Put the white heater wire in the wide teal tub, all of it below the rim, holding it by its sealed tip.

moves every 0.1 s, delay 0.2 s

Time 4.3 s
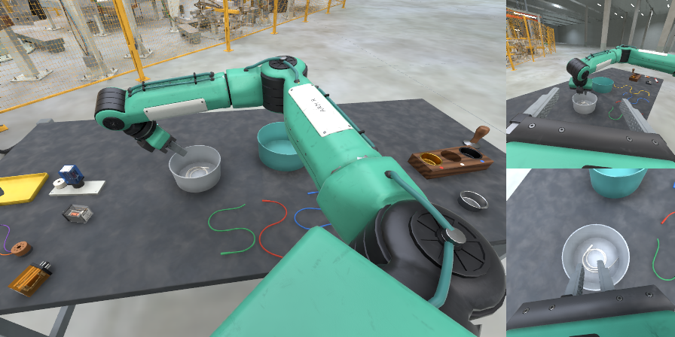C542 R447606386541583539570500428024e518550373 L399558316565507575575512434110e380622213

R517526514500503501500e506494501
R519532517500504501500e508501502
R521534518500504500500
R520533517499503500500
R516529514
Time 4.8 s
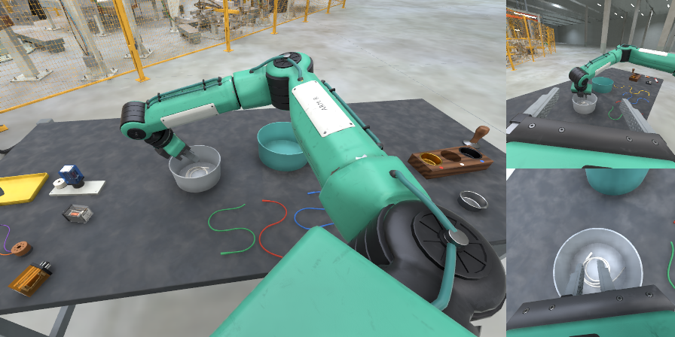C542 R456621394543583536565500424024e523550375 L399558316565507575575512434110e380622213

R512521510
R508514506
R505509503
R503504501
R501500500
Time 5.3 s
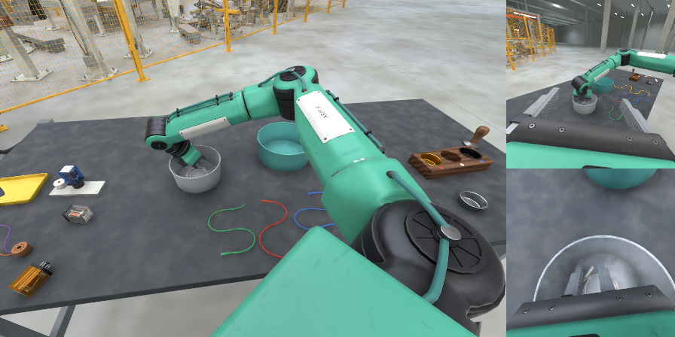C542 R462633399543583535564499423024e527556375 L399559316565507575575512434110e380622213

hold
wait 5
R499499499
R498499500
R498501500
R499502499
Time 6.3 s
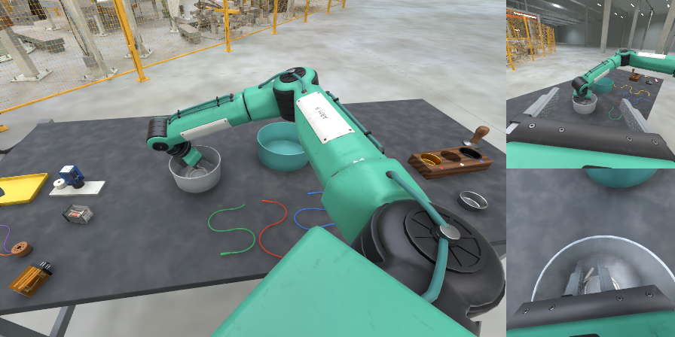C542 R461633400543583535564499423024e526557375 L399559316565507575575512434110e380622213

R500503499
R501504499
R501504499
R501499499
hold
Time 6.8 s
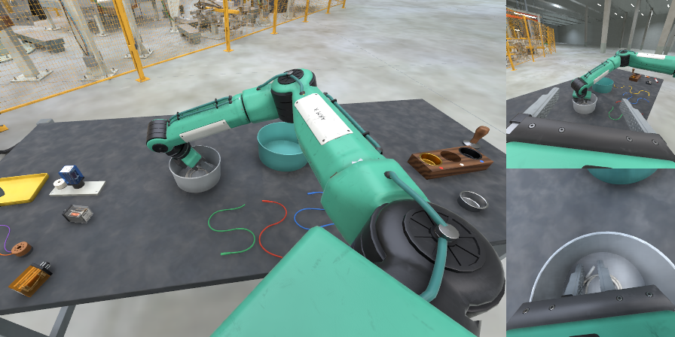C542 R461635400543583536564500423024e526558376 L399558316565507575574513434110e380622213

hold
hold
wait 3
R501500499501500500476
hold
hold
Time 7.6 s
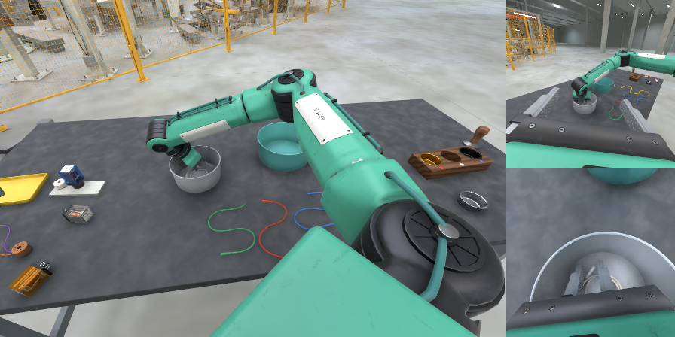C542 R461635400543583536564500423023e526557375 L399559316565507575575512434110e380622213

hold
hold
hold
R500492500
R500483500
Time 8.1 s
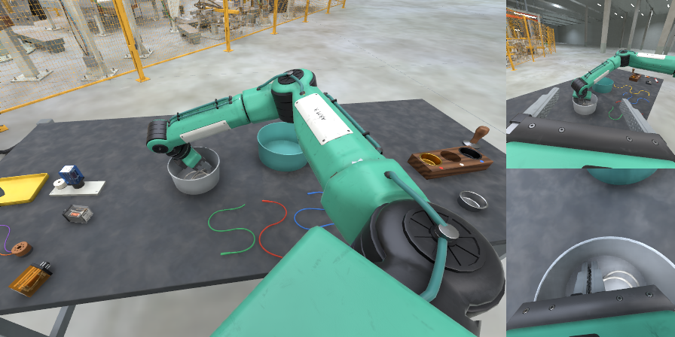C542 R461635400543583536564500423004e526557375 L399559316565507575575512434110e380622213

R501472499
R501465499
R501456499
R502451499e505478499
R503449500e503470497
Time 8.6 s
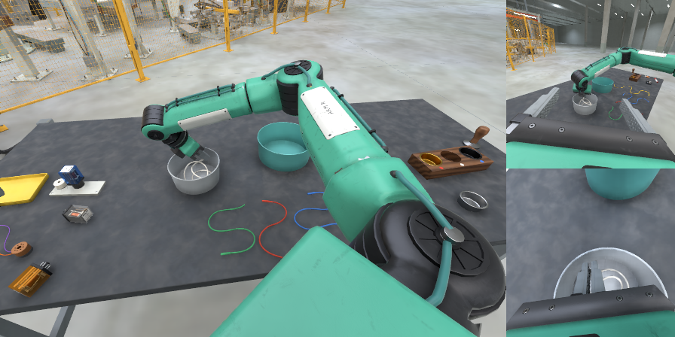C542 R461619400543583536564500423004e529551375 L399558316565507575574512434110e380622213

R504449500499500500500e502462494
R504448501e502460492
R505449501e504467492
R511451503e508469492
R518454506e514471492
